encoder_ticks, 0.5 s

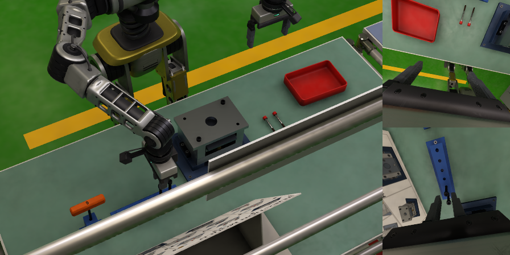R joints 108 33 -122 62 -66 78 119, 569 -278 1039, 0 0 -100, -99 11 0, 25. L joints 120 57 -104 117 -70 93 -127, 371 224 1131, 0 0 -100, -11 -99 0, 110. Torso joints 477. Base. Camera 1295 -699 2374, -49 35 -80, 56 83 2
3273,2424,660,2756,1295,2937,3399,25,3418,2694,867,3383,1251,3108,603,110,477,0,0,2048

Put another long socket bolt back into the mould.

3260,2422,659,2751,1292,2928,3398,25,3417,2694,867,3382,1251,3108,602,110,477,0,0,2048
